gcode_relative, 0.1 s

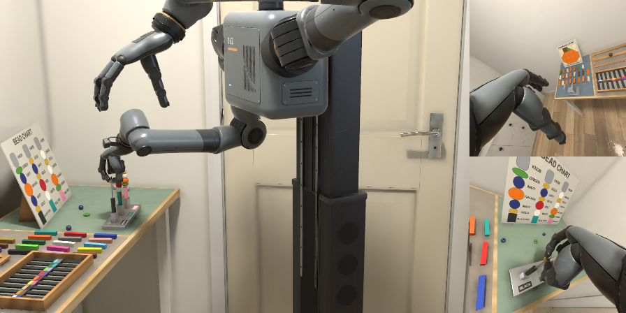R 391 -389 136, 3 -5 -100, 30 -95 6, 1, tips 17 33 107, 25 56 109, 6 45 66, -13 41 58. L 464 274 470, 6 -1 -100, -100 0 -6, 96, tips 17 13 122, 29 -106 123, 6 -107 125, -18 -107 121. Base. Camera 723 1416 639, -36 -90 -23, -93 38 -2

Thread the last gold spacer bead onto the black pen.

T1 G91 G1 X0.1 Y0.3 Z-10.6 A0.0 B0.0 C0.0 S0.0
T2 G91 G1 X0.0 Y0.6 Z-0.1
